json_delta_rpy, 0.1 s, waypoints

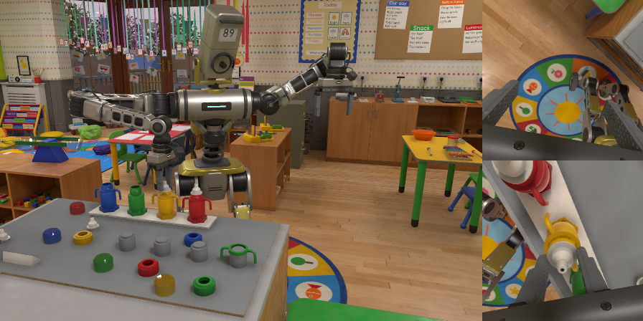R 327 -217 135, 0 0 -100, 78 -63 0, 37. L 337 386 370, 0 0 -100, 0 -100 0, 110. Base. Camera 1593 -222 571, -94 20 -27, 21 98 0

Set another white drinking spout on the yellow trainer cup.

{"right": {"position": {"x": 0.0, "y": 0.1, "z": -0.7}, "grip": 0.46}, "left": {"position": {"x": 0.3, "y": -0.3, "z": 0.1}}}
